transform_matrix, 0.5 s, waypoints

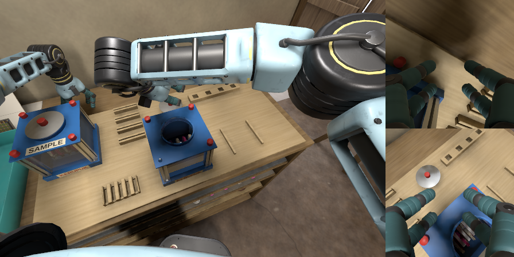R 486 128 1114, 59 -16 -79, -25 -97 0, 36, tips 18 -26 131, 19 26 131, -19 26 131, -19 -26 131. L 550 506 937, 0 0 -100, 86 -52 0, 36, tips 19 26 131, 19 -26 131, -19 -26 131, -19 26 131. Base. Head 7 54. Camera 127 12 1457, 58 7 -81, 13 -99 0
right matrix: 0.763 -0.255 0.595 0.486 -0.201 -0.967 -0.157 0.128 0.615 0.001 -0.789 1.114; gripper: 0.036; thumb: 0.018 -0.026 0.131; index: 0.019 0.026 0.131; middle: -0.019 0.026 0.131; ring: -0.019 -0.026 0.131
left matrix: 0.518 0.855 -0.001 0.550 0.855 -0.518 0.000 0.506 -0.001 0.000 -1.000 0.937; gripper: 0.036; thumb: 0.019 0.026 0.131; index: 0.019 -0.026 0.131; middle: -0.019 -0.026 0.131; ring: -0.019 0.026 0.131
base: 0.000 0.000 0.000
head: 0.126 0.942

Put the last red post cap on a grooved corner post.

right matrix: 0.762 -0.255 0.595 0.486 -0.201 -0.967 -0.157 0.127 0.615 0.001 -0.788 1.114; gripper: 0.035; middle: -0.019 0.026 0.130
left matrix: 0.708 0.705 -0.034 0.501 0.704 -0.709 -0.038 0.575 -0.051 0.003 -0.999 0.957; thumb: 0.019 0.026 0.130
